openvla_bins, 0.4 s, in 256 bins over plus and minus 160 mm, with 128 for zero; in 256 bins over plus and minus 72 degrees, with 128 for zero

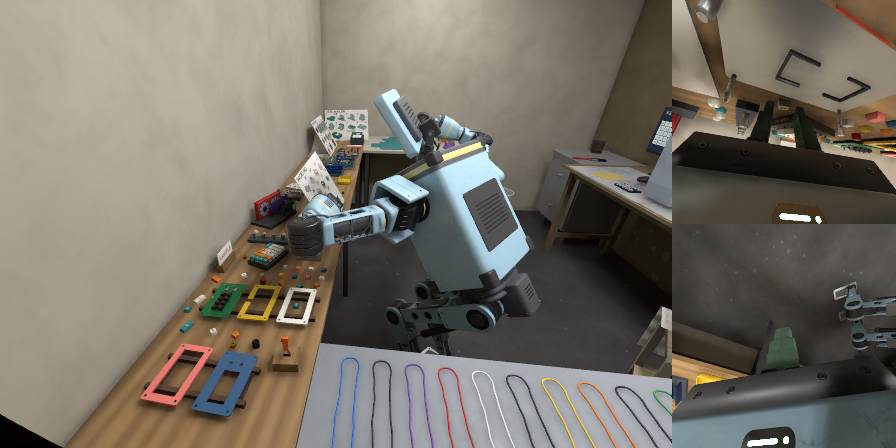R 446 -349 1646, 2 89 46, 50 39 -78, 0. L -149 79 1195, -63 71 31, 7 45 -89, 28. Base. Camera 645, -1 -89 -46

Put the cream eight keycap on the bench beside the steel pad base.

128 128 128 128 128 128 0 133 120 125 128 128 128 64 128 128 128
